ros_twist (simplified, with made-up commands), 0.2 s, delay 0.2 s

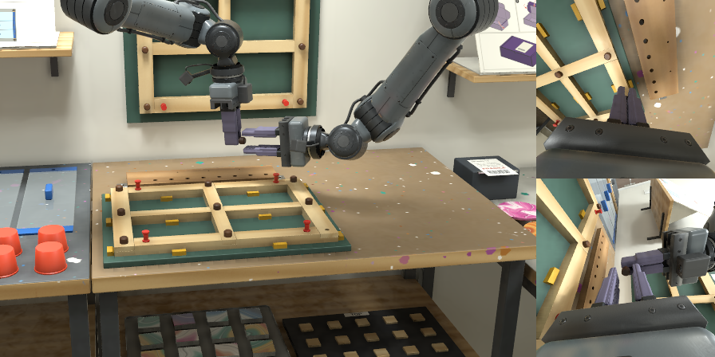R 258 29 123, 50 86 -9, 4 8 100, 26. L 276 61 124, -5 -8 -100, 86 -50 0, 6. Base. Camera -1323 326 608, 92 -20 -33, -20 -98 2

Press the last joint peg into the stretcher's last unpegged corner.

right_twist: {linear: {x: 0.000, y: 0.003, z: 0.001}, angular: {x: 0.00, y: 0.00, z: 0.00}}
right_gripper: {position: 0.000}
left_twist: {linear: {x: 0.000, y: 0.000, z: 0.000}, angular: {x: 0.00, y: 0.00, z: 0.00}}
left_gripper: {position: 0.000}
cmd_vel: {linear: {x: 0.000, y: 0.000}, angular: {z: 0.00}}
